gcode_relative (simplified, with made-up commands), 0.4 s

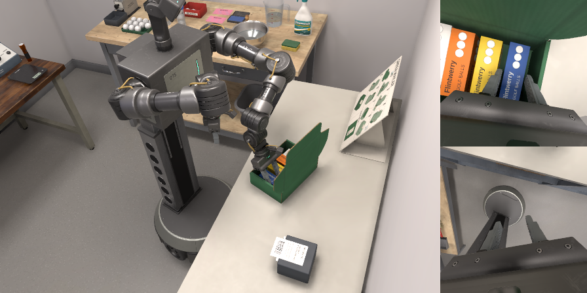R 268 -11 151, 0 0 -100, 62 -79 0, 50. L 552 -11 60, 42 -6 -90, -13 -99 0, 49. Base. Camera 1085 -848 1292, -48 50 -72, 79 61 -11

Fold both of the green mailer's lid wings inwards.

T1 G91 G1 X50.7 Y-11.4 Z20.7
T2 G91 G1 X-2.1 Y9.3 Z49.4 A0.9 B0.8 C-3.3 S48.7
